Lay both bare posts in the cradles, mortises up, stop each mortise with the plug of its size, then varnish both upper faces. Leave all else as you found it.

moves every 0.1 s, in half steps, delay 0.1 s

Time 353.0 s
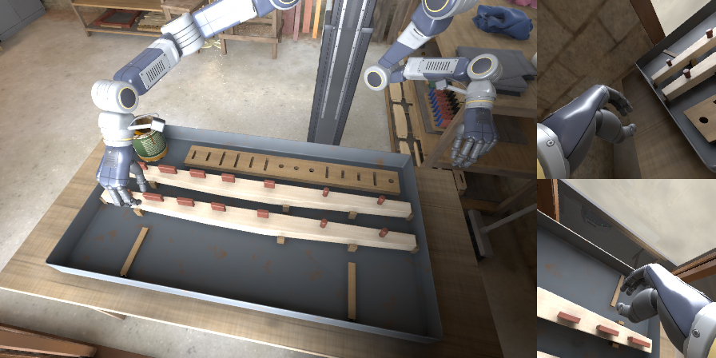C553 R418641343506600501476502403022t515528624i524565625m506565625r490540566l479540559e439592444 L630644375495597475517526595022t515472624i524435625m507435625r490460566l478461560e596635466

hold
hold
hold
hold
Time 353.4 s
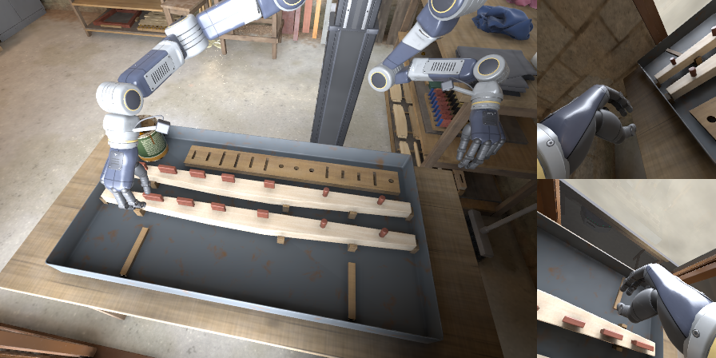C553 R419641342506600500476502403022t515528624i524565625m506565625r490540566l479540559e441592443 L631643374496597474517526595022t515472624i524435625m507435625r490460566l478461560e598635464

hold
hold
hold
hold
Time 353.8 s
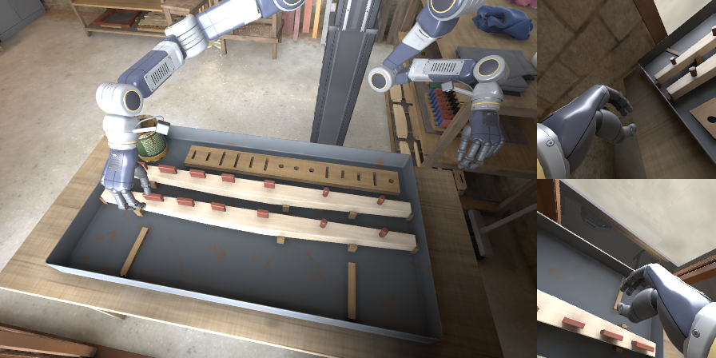C553 R420641342506600500476502403022t515528624i524565625m506565625r490540566l479540559e441592443 L632644374496597475517526595022t515472624i524435625m507435625r490460566l478461560e599635464

hold
R497486508496504495500t500496500i500505500m500504500
R490470519494506490500t500487500i500513500m500513500
R480448536487512479500t500480500i500520500m500520500
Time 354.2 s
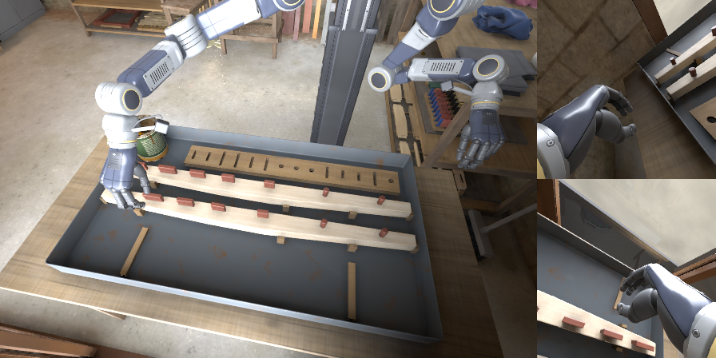C553 R419640342508600499475501403024t515527624i524566625m506566625r490540566l479540559e441593443 L631644374496597475517526595022t515472624i524435625m507435625r490460566l478461560e598635464

R469430547480518471500t500475500i500524500m500525500
R464420555478520468500t500476500i500526500m500526500
R463420558478522466500t500481499m500521500e495498552
R464436555477522464500t500488498m500512500
